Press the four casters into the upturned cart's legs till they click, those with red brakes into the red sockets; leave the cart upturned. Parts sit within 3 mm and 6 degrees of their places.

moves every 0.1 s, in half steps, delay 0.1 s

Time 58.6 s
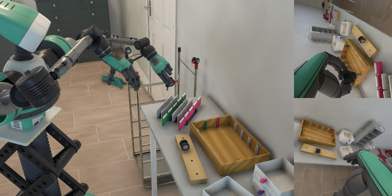C529 R474633517501600500596499474096t515488623i521606624m504606625r487607622l472604602e421598444 L519662593558580514477500597031t515478624i524432626m506433625r490458556l478459551e416625652

L445476614500498500500e403436520
L441482615e401450512
L438486614
L434492612
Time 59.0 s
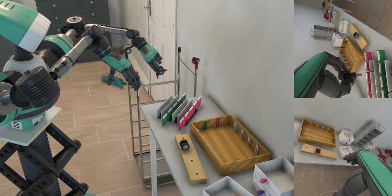C529 R474633517501600500596499474096t515488623i521606624m504606625r487607622l472604602e421598444 L507658616559580514477500597031t514478624i524433626m506433625r490457556l478459551e395613655

L431494611
L430496609500498500500
L430498609
L430498609
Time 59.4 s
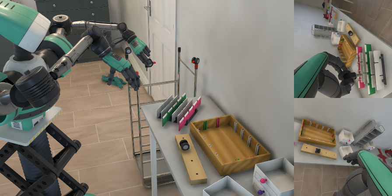C529 R474633517501600500596499474096t515488623i521606624m504606625r487607622l472604602e421598444 L492658639559579514476501597031t514478624i524433626m506433625r490457556l478459551e378612653

L434502605
L446514590
L460528571502500499500
L479536545
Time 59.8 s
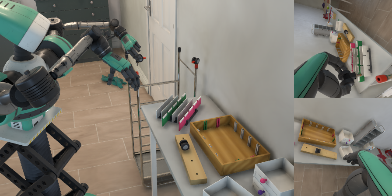C529 R474633517501600500596499474096t515488623i521606624m504606625r487607622l472604602e421598444 L481661658560579514476500597031t514478624i523433626m506433625r490457556l478459551e370616652

L494534520t501485496
L502520506
hold
L499500498
